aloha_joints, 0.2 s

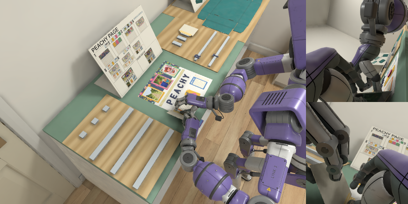R joints 83 -2 -90 102 -18 -76 89, 459 248 24, 47 41 -78, 78 22 59, 18, tips 15 31 124, 24 64 125, 6 65 125, -10 40 66. L joints -17 59 32 114 -20 48 50, 397 289 56, 69 -47 -55, -6 72 -69, 16, tips 15 -31 125, 24 -63 126, 6 -62 126, -10 -40 66. Torso joints 363. Base. Camera 178 788 947, 37 -44 -82, -76 -65 0
[-0.300, 1.029, 0.552, 1.993, -0.349, 0.845, 0.874, 0.17, 0.015, -0.031, 0.125, 0.024, -0.063, 0.126, 0.006, -0.062, 0.126, -0.010, -0.040, 0.066, 1.456, -0.032, -1.567, 1.783, -0.318, -1.326, 1.558, 0.19, 0.015, 0.031, 0.124, 0.024, 0.064, 0.125, 0.006, 0.065, 0.125, -0.010, 0.040, 0.066, 0.363, 0.000, 0.000, 0.000]

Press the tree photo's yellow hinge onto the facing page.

[-0.305, 1.033, 0.559, 2.009, -0.350, 0.830, 0.883, 0.21, 0.015, -0.029, 0.125, 0.024, -0.065, 0.126, 0.006, -0.064, 0.126, -0.010, -0.040, 0.066, 1.458, -0.031, -1.563, 1.787, -0.312, -1.329, 1.553, 0.26, 0.015, 0.024, 0.125, 0.024, 0.064, 0.125, 0.006, 0.065, 0.125, -0.010, 0.040, 0.066, 0.363, 0.000, 0.000, 0.000]
